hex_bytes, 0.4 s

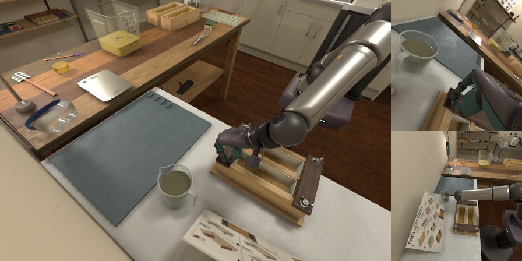R 120 512 332, -1 100 0, -81 -1 59, 5, tips 10 29 123, 21 40 122, 7 58 127, -10 43 56, -22 42 51. Base. Camera 625, 4 76 65, 100 -5 0

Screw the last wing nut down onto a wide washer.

8077F07FF7F6806449E677677248338098248138098DC853800800800800800800800800800
